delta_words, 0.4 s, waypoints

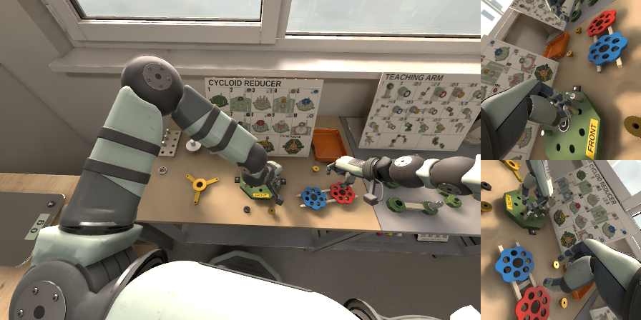R 304 516 271, 0 100 1, -54 -1 84, 26, tips 13 12 105, 12 66 105, 5 36 62, -9 34 56. L 108 572 290, 0 100 0, -64 0 -77, 4, tips 12 -29 104, 20 -46 107, 6 -46 105, -8 -36 47. Base. Head 12 56. Camera 637, 0 83 55, 100 0 0

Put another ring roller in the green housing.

R right 0 tipaway 0 open 1t500499500i500500500m500500500r500500500 L left 1 down 5 tipaway 0 close 4t502491497i498507497m500503498r500500500 B500500500
